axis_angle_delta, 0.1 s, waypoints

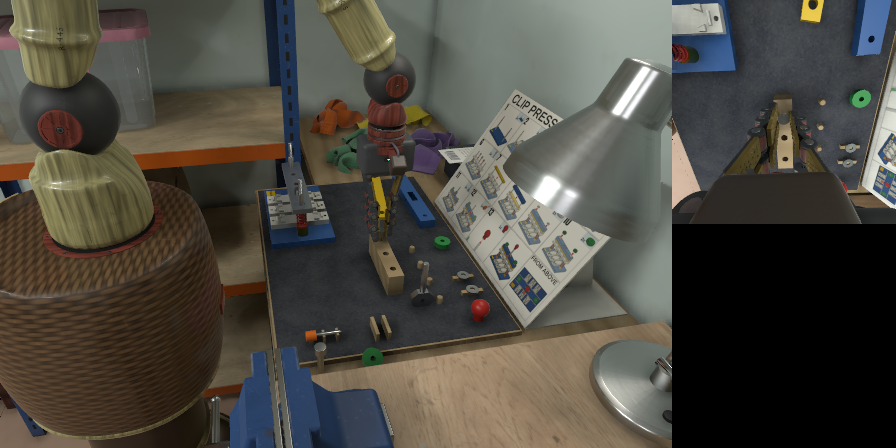R 510 22 45, 0 -1 -100, 100 4 0, 15. Camera 309 -720 551, 13 83 -55, 99 -15 0

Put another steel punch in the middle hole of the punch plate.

position: -1.1 1.1 5.5; rotation: 0.03 0.55 0.83 0.1; gripper: 0.8
